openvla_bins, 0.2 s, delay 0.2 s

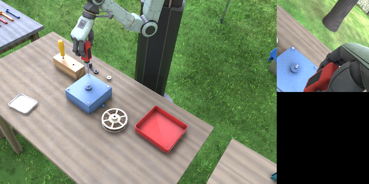R -264 -206 1222, -7 65 76, -53 62 -58, 35, tips 18 29 148, 32 82 150, 9 84 149, -13 52 68. Camera 1021, 7 -67 -74

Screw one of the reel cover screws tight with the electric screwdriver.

127 129 129 128 128 128 45 128 128 128 128 128 128 128 128 128 128 128 128
